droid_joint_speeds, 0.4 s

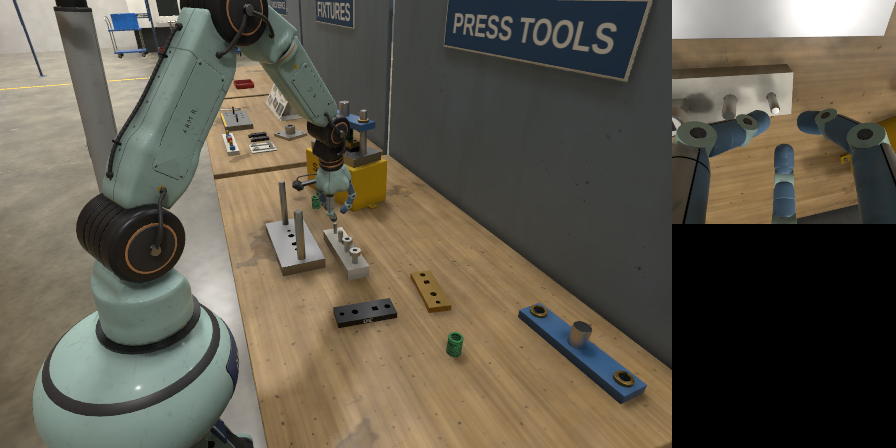R joints -32 28 110 10 27 -37, 421 301 97, 11 21 -97, 48 84 24, 27, tips 0 -22 147, 18 11 147, -18 11 147. Torso joints 319. Base. Camera 124 -617 608, 27 83 -50, 95 -32 -2

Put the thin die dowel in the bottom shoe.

[0.00, 0.05, 0.04, 0.04, -0.09, -0.05, 0.81, 0.000, 0.000, 0.000, 0.000, 0.000, 0.000, 0.000, 0.000, 0.000, 0.000, 0.000, 0.000, 0.000]
